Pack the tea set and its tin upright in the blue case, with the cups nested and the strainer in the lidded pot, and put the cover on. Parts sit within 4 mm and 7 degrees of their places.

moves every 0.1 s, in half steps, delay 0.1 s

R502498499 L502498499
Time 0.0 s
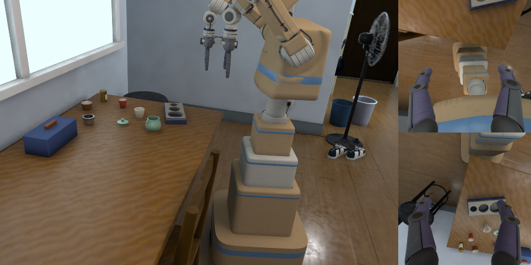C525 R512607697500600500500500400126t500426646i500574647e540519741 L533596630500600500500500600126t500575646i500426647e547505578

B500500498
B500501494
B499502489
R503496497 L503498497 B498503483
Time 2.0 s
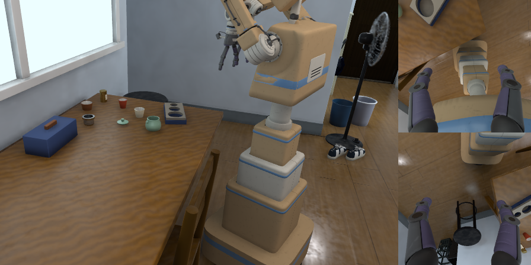C525 R566607723500600500436500423126t500426646i500574647e616519739 L539596658500600500564500577126t500575646i500426647e517505609

B494516416
B494516414
B495516415
B495517415
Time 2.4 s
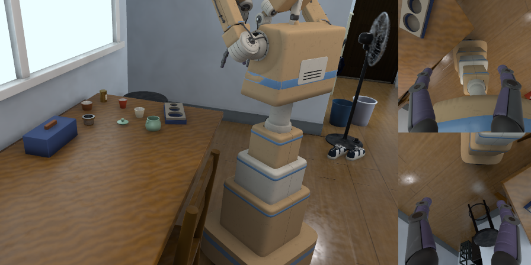C525 R590607722500600500418500442126t500426646i500574647e641519725 L546596667500600500582500558126t500575646i500426647e512505625

B494516416
B494516417
B494516418
B495516418
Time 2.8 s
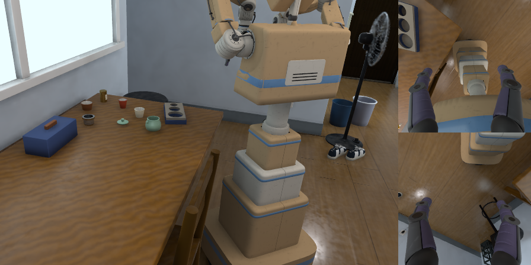C525 R611607716500600500406500465126t500426646i500574647e662519706 L555596673500600500593500535126t500575646i500426647e512505641

B495515419
B495514423
B495514425
B495514428
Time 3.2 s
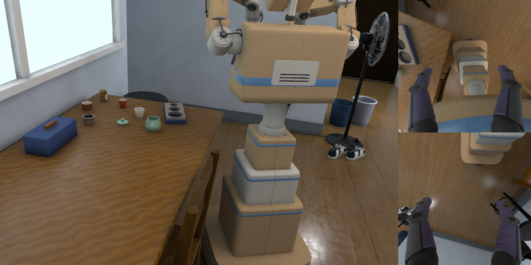C525 R629607705500600500401500488126t500426646i500574647e676519683 L565596677500600500599500512126t500575646i500426647e515505656

B495513433
B495512437
B495512440
B496511444
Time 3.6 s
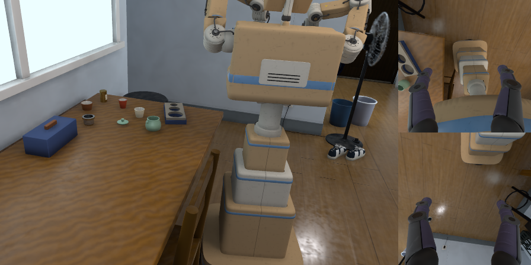C525 R641607693500600500400500508126t500426646i500574647e683519662 L573596678500600500600500492126t500575646i500426647e520505668

B497510448
B497509453
B497508458
B497507464
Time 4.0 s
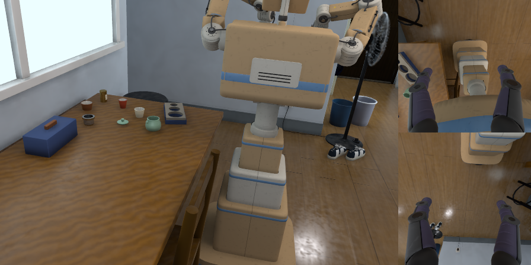C525 R649607683500600500402500522126t500426646i500574647e686519646 L579596678500600500598500478126t500575646i500426647e526505675

B497506469
B498504474
B499503480
B499503486
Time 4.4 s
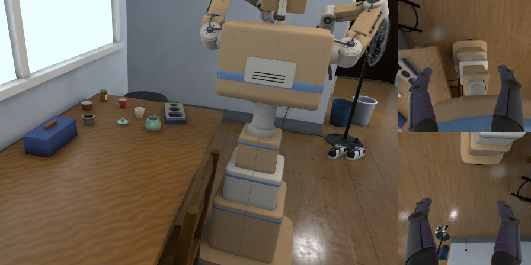C525 R653607676500600500405500530126t500426646i500574647e687519637 L583596677500600500595500470126t500575646i500426647e529505679

B499502492
hold
hold
hold
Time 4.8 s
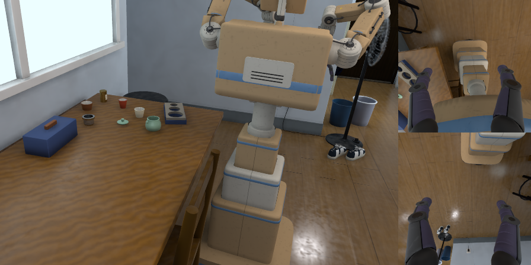C525 R653607675500600500405500531126t500426646i500574647e686519636 L583596677500600500595500469126t500575646i500426647e530505680

R498500499 L498500499
R498508499e507526508 L498508499e502520512
R498520499e514552512 L498520499e502540520
R499532498e515566514 L498534499e502554520
R499542498e513572515 L499544498e504560522
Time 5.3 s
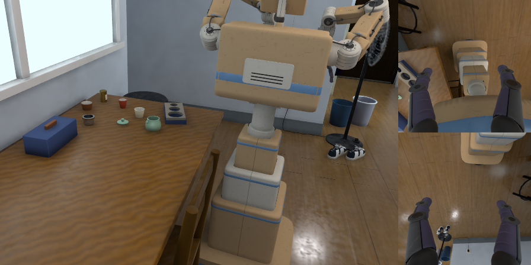C525 R653611675500600500405500531126t500426646i500574647e689528638 L583600677500600500595500469126t500575646i500426647e530512683

R498550499e511576517 L499550496e507564523
R497548497e509570516 L498546499e506560519
R497536497e505558511 L498536499e503550511
R497534497e503554510 L497536497e503550511
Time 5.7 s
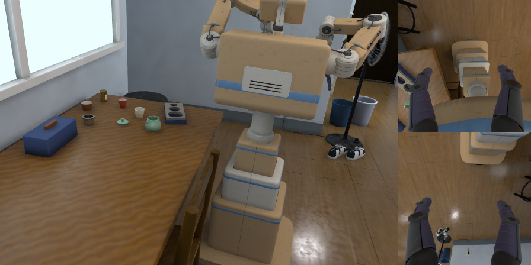C525 R653622675500600500405500531126t500426646i500574647e691543640 L583610677500600500595500469126t500575646i500426647e531525687

R498536499e502550508 L497538497e503550511
R499538498e502546506 L498538499e503550511
R498536499e499542504 L499536498e503550511
R498536499e499540504 L498536499e503550511
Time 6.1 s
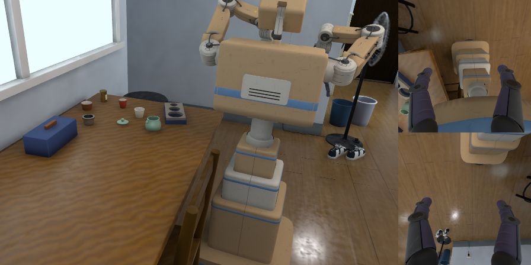C525 R653631675500600500405500531126t500426646i500574647e692553641 L583619677500600500595500469126t500575646i500426647e531535689

R498538499e499542504 L498538499e504554513
R499538498e501542504 L498538499e504556513
R499534498e501542504 L499536496e504556513
R498520499e500532500 L499524496e503546510
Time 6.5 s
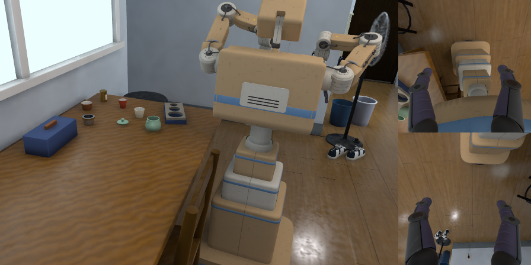C525 R653640675500600500405500531126t500426646i500574647e693562642 L583628677500600500595500469126t500575646i500426647e532547692

R497508497 Le502530508
hold
L498498499
hold
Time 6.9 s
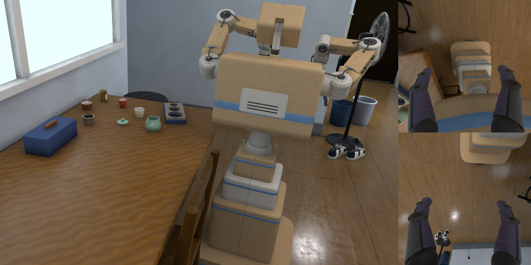C525 R653641675500600500405500531126t500426646i500574647e693564641 L583630677500600500595500469126t500575646i500426647e532551693

hold
R498478499e494480493 L496498516501498498500t500497500i500504500e488498502
R499456498e489458483 L496498537502494493500t500488500i500512500e473490500
R505434494e485442471 L491498559505492488500t500488500i500512500e456484499
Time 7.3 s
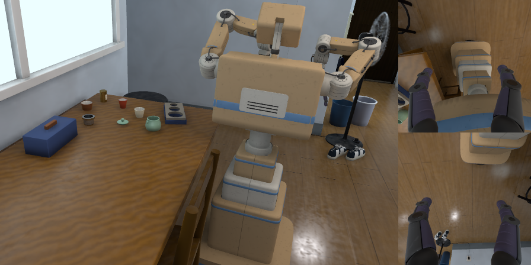C525 R653639675500600500405500531126t500426646i500574647e692559639 L583630680501600500595499470126t500572646i500429647e529549693

R512424492498500501500e484436459 L486500579508488485500t500490500i500511500e446494508
R529430485496500501500e489440451 L475500599511486482500t500493500i500511500e436510517
R548442477494500502500e498450444 L465500615513484481500t500495500i500511500
R564462468494500502500e505462440 L455498616516484485500t500495500i500510500
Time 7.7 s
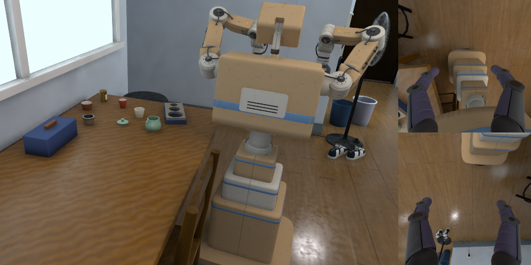C525 R658624673499600498405500531126t500426646i500574647e690547628 L579630699512599507597490478098t500559646i500444647e515550695

R578480462494500500500e511472440 L444498613519484486500t500494500i500504500
R585494458494500500500e520490448 L435498609519484488500t500493500i500503500
R584502458494500502500e526504461 L427500605520484490500t500500501i500506500
R576506463 L420500597521484492500t500490500i500524498
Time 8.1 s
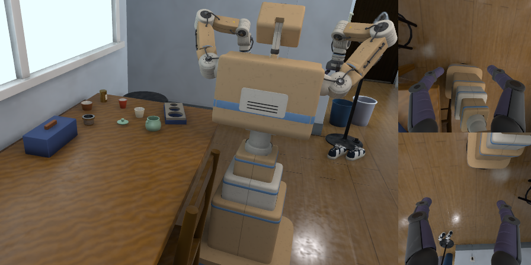C525 R676621665497600494405499531126t500426646i500574647e695544615 L567630724520596521598482488084t500551646i500451647e499555697

R569504467496500499500 L412498591521484494500t500498500i500500499
R560504470495500497500 L404500585522484498500t500499499i500498500
R549502475 L397500581523484499500t500502499i500488500
R534502481498500499500 L396498571523484499500
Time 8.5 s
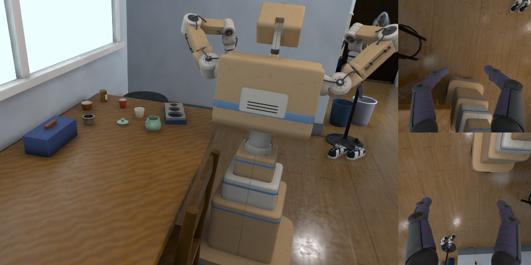C525 R690622658496600492405499531126t500426646i500574647e700546610 L548631744521591537598479497076t500549646i500457647e483561695

R523500487 L390498564523484501500i500496500
R510498493 L387498555522484504500
R503498497 L383500548520484504500
L380500540519484507500
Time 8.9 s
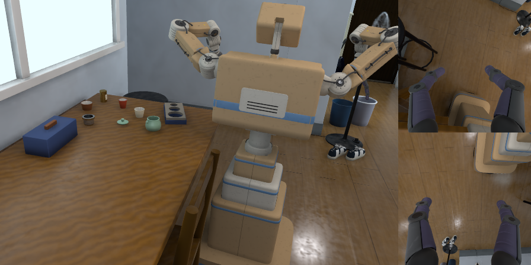C525 R694622656496600491405499531126t500426646i500574647e701547609 L524631759515584553598480505080t500549646i500452647e469569689

L377498535519484507500
L376496527519484509500
L376498518518484511500e454536459
L375500508518484511500e455538453
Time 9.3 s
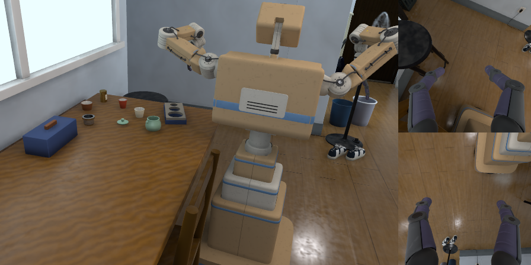C525 R694622656497600491405500531126t500426646i500574647e700547609 L496631766503576565598484514080t500549646i500452647e457578680

L378498503516484512500e459548454
L375498496514482512500
L375500487512480513500
L377498478510478514500
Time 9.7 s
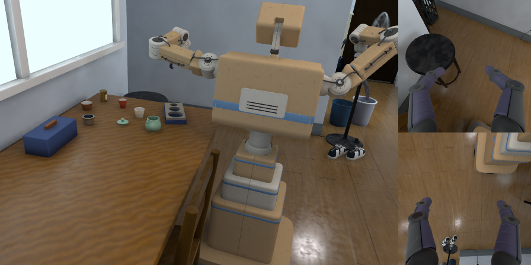C525 R694622656497599491405500531126t500426646i500574647e700547609 L468631767489569572596490525080t500549646i500452647e448590669

L381498471507478510500
L378500461504474507500
L382502456502472506500
L386502446499470504500
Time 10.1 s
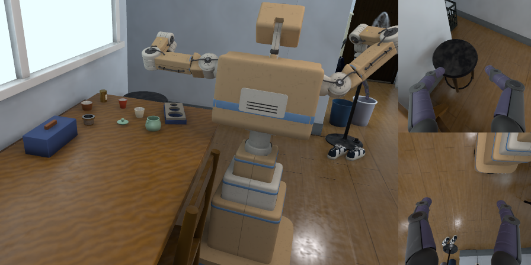C525 R694622656497600491405500531126t500426646i500574647e700547609 L441632760472565571591495541080t500549646i500452647e444599659

L389502441499466502500
L393504434496464499500
L397504428494462495500e493498477
L402504423494460495500e494488479
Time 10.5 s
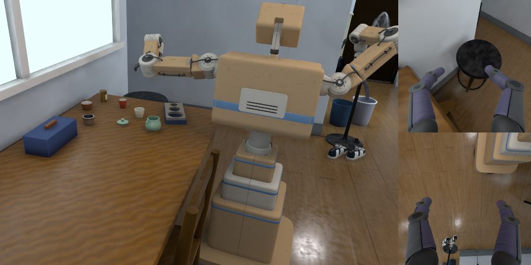C525 R694622657497599491405500531126t500426646i500574647e700547609 L416634746456566561579496562080t500549646i500452647e443603652

L409504419494460495500e493476477
L411504412494458493500e494472479
L414504409496456493500e494466479
L420506407496456493500e494466481
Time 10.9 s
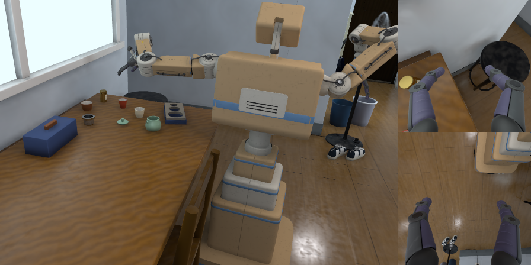C525 R694622656497600491405500531126t500426646i500574647e700547609 L395636728444571542557495582080t500549646i500452647e442598646

L425506401496458495500e494464479
L429506396496458495500e498462478
L435504394495458497500e498468486
L438504391495456497500
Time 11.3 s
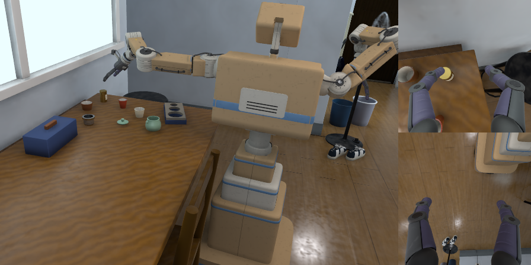C525 R694622656497599491405500531126t500426646i500574647e700547609 L378638705437575521528496596080t500549646i500452647e441590641

L445506391498458499500
L453506399498462499500
L462506409498466499500
L472508419498472499500
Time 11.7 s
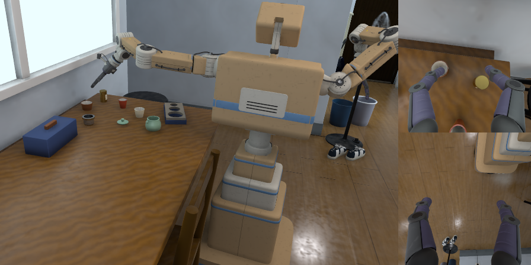C525 R694622656497600491405500531126t500426646i500574647e701547609 L366640683436577500498498600080t500549646i500452647e441588638

L477514432498476501500e500508494
L485526448498482501500
L491534463498488501500
L496534478498494501500
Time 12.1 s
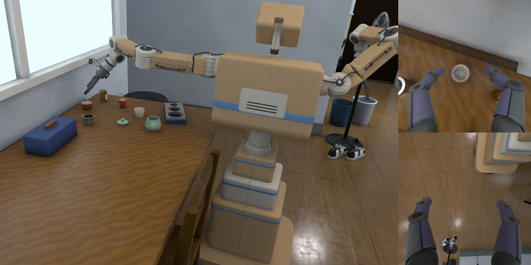C525 R694622656497599491405500531126t500426646i500574647e700547609 L362645669437577489482499598080t500549646i500452647e441590636

L499530490
L501516496500498500500
hold
hold
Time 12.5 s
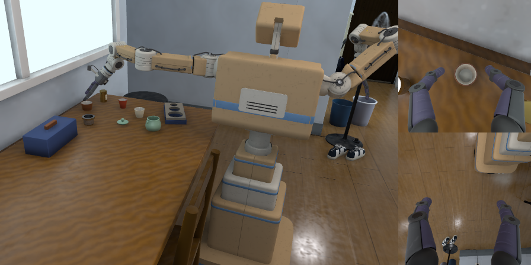C525 R694622656497600491405500531126t500426646i500574647e700547609 L361651667437576487480500598080t500549646i500452647e441592637

L502496499
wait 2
R501498496 L501494498
R503496495 L503494497
L503494497
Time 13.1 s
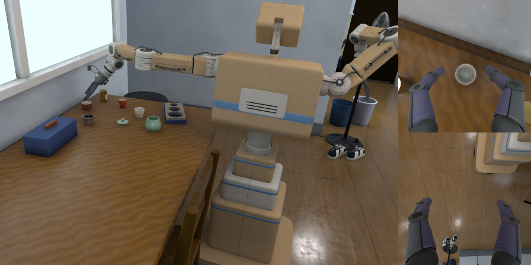C525 R694622656497600491405500531126t500426646i500574647e700547609 L361651667437576487480500598080t500549646i500452647e441591636

hold
hold
hold
L502512499500502500500t500494500i500505500
L502526501
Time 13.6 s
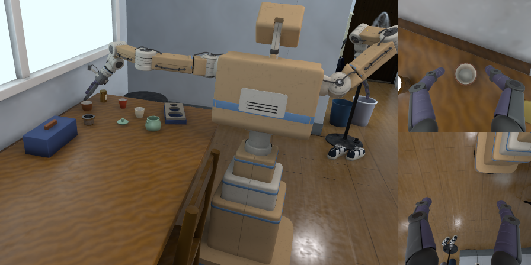C525 R695622656497600491405500531126t500426646i500574647e700547609 L361651667437576487480500598080t500549646i500452647e441592636

L502530499i500505500
L504528499t500497500i500505500
L504524499t500496500i500505500
L502518499t500496500i500505500
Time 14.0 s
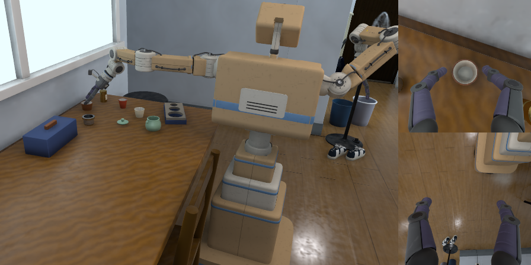C525 R694622656497599491405500531126t500426646i500574647e700547609 L362658668437576487480500598068t500542646i500458647e441594637

L501510498t500495500i500505500
Lt500495500i500505500
Lt500495500i500505500
Lt500495500i500505500
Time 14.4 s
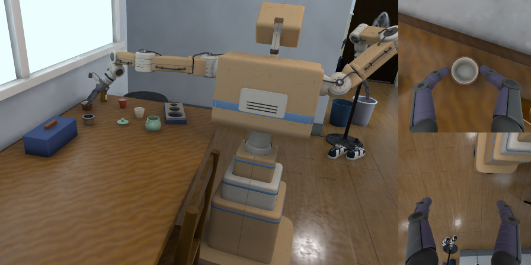C525 R694622656497600491405500531126t500426646i500574647e700547609 L362660668437576487480500598057t500537646i500463647e441594637

Lt500498500
Lt500494499i500511498
Lt500490498i500517497
Lt500489498
L501494498t500487497i500518496
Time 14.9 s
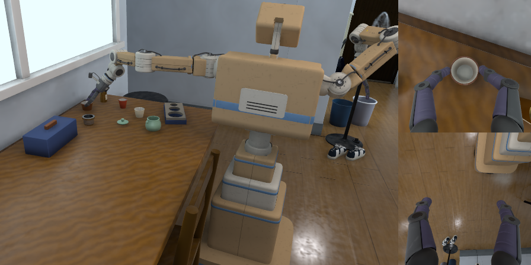C525 R694622656497600491405500531126t500426646i500574647e700547609 L362660667437576487480500598053t500535646i500465647e441594637

L502478499e498504499
L508460498500496500500t500488498e502498499
L522448498500488500500e502486508
L537446499500480500500e500478521
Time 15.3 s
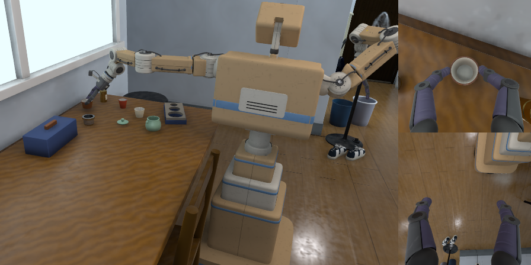C525 R694622656497600491405500531126t500426646i500574647e700547609 L363655667437577486478500598052t500534646i500466646e441593637

L540460501500478500500e498480530
L534474502500480500500e503470530
L532480501500482500500e506446534
L533484498500482500500e510442533
